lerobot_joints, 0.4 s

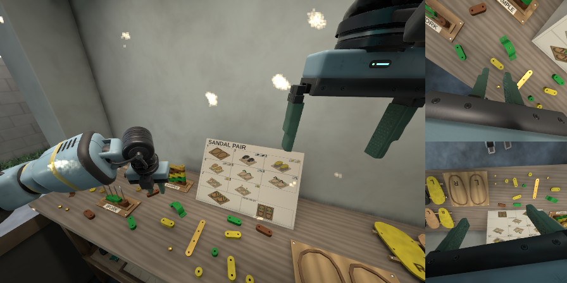R joints 148 28 -78 91 -57 115 -107, 412 -129 451, 0 0 -100, 0 100 0, 110. L joints 110 50 -75 109 -104 98 70, 525 265 189, 25 8 -97, 24 -97 -1, 28. Torso joints 427. Base. Camera 194 15 548, 89 15 -43, 16 -99 0
{"right_j1.pos": 147.8, "right_j2.pos": 28.0, "right_j3.pos": -77.8, "right_j4.pos": 90.8, "right_j5.pos": -57.0, "right_j6.pos": 115.0, "right_j7.pos": -106.5, "right_grip.pos": 100, "left_j1.pos": 109.6, "left_j2.pos": 50.4, "left_j3.pos": -75.1, "left_j4.pos": 109.4, "left_j5.pos": -103.8, "left_j6.pos": 97.6, "left_j7.pos": 70.1, "left_grip.pos": 26, "t1.pos": 426.8, "forward.pos": 0.0, "left.pos": 0.0, "turn_left.pos": 0.0}

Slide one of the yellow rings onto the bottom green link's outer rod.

{"right_j1.pos": 147.8, "right_j2.pos": 28.0, "right_j3.pos": -77.8, "right_j4.pos": 90.8, "right_j5.pos": -57.1, "right_j6.pos": 115.0, "right_j7.pos": -106.5, "right_grip.pos": 100, "left_j1.pos": 109.3, "left_j2.pos": 49.7, "left_j3.pos": -75.2, "left_j4.pos": 110.5, "left_j5.pos": -104.0, "left_j6.pos": 97.5, "left_j7.pos": 70.9, "left_grip.pos": 37, "t1.pos": 426.8, "forward.pos": 0.0, "left.pos": 0.0, "turn_left.pos": 0.0}
